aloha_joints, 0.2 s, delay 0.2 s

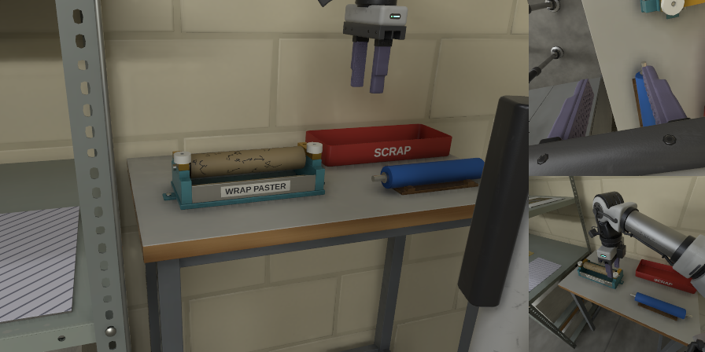R joints 35 116 -63 112 -55 102 -21, 560 190 221, 0 1 -100, 95 32 0, 50. Torso joints 554. Camera -228 385 350, 94 -4 -35, -3 -100 3
[0.619, 2.024, -1.092, 1.960, -0.952, 1.779, -0.367, 0.46, 0.554]

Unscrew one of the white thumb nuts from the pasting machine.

[0.448, 2.018, -1.278, 1.759, -1.065, 1.738, 0.391, 0.46, 0.552]
